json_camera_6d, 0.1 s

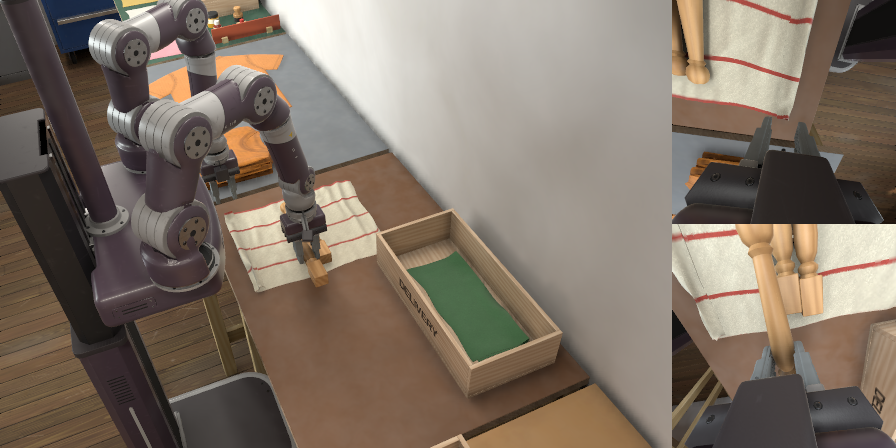R -67 72 1494, 8 76 64, 93 -29 23, 29. L -294 -76 1678, 6 75 66, -93 29 -24, 35. Base. Camera 1923, -6 -75 -66
{"right": {"position": [-0.067, 0.072, 1.494], "rotation": [-0.366, -0.580, 0.728, 0.928, -0.292, 0.233], "gripper": 0.029}, "left": {"position": [-0.294, -0.076, 1.678], "rotation": [0.368, 0.597, -0.713, -0.928, 0.288, -0.238], "gripper": 0.035}, "base": [0.000, 0.000, 0.000]}

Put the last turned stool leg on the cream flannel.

{"right": {"position": [-0.072, 0.033, 1.536], "rotation": [-0.367, -0.588, 0.721, 0.928, -0.291, 0.234], "gripper": 0.019}, "left": {"position": [-0.295, -0.076, 1.678], "rotation": [0.369, 0.597, -0.712, -0.927, 0.289, -0.238], "gripper": 0.035}, "base": [0.000, 0.000, 0.000]}
